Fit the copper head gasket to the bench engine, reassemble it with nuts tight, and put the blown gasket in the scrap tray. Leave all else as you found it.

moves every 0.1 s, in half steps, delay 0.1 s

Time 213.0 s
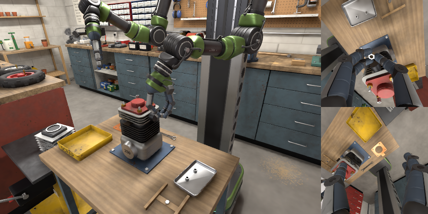C525 R431535458500600500472500596126t500425646i512574647m488574647e494517514 L500574394500600500408500461001t500507645i512487647m488491647e587519449

L584600458498486501500
L585602460500486500500
L585602460500484500500
L585602460500484500500
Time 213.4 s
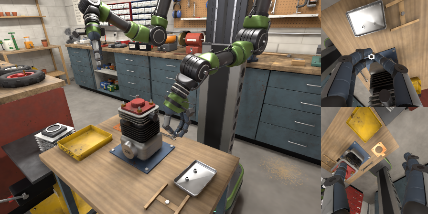C525 R431535458500600500472500596126t500425646i512574647m488574647e494517514 L514591388500600500411500454001t500507645i512487647m488491647e594521451

L585600460497486499500
L583598461497486499500i500507497m500504498
L580594464497486499500t500494497i500508497m500505498
L567578470498488501500t500493497
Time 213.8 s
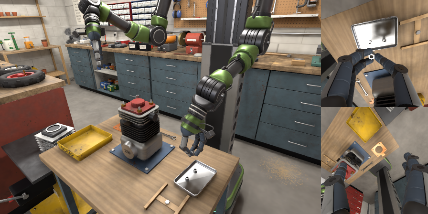C525 R431535458500600500472500596126t500425646i512574647m488574647e494517514 L527607381500600500415500447001t500507645i512487647m488491647e597521450

L551558477500490500500i500508497
L532534484
L518518492t500495498i500506498m500503499
hold
